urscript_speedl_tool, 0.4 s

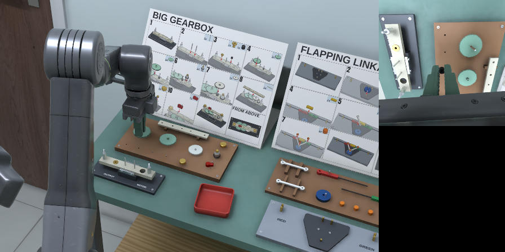R -108 1103 1274, 0 100 1, 32 -1 95, 8. Base. Camera 1195, 1 65 76, 100 -2 0

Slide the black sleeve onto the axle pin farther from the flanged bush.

speedl(in_tool([-0.043, -0.184, 0.005, 0.00, 0.00, 0.14]), a=5)
rq_move(254)
set_base([0.000, 0.000, 0.000])
